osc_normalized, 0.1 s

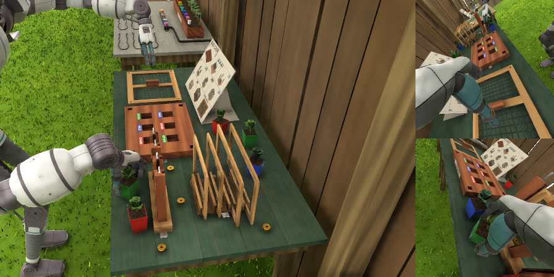R 515 -392 67, 0 1 -100, 65 76 1, 80, tips 21 8 153, 34 109 155, 9 108 155. L 641 454 175, 0 0 -100, -17 98 0, 119, tips 22 14 152, 30 -130 154, 6 -130 154. Base. Camera 569 -1377 939, 18 79 -58, 98 -20 3

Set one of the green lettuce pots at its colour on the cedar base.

[-0.002, 0.000, -0.004, 0.000, 0.000, 0.000, -0.34, 0.000, 0.000, 0.000, 0.000, 0.000, 0.000, 0.000, 0.000, 0.000, 0.000, 0.000, 0.000, 0.000, 0.000, 0.000, -1.00, 0.000, 0.000, 0.000, 0.000, 0.000, 0.000, 0.000, 0.000, 0.000, 0.000, 0.000, 0.000]
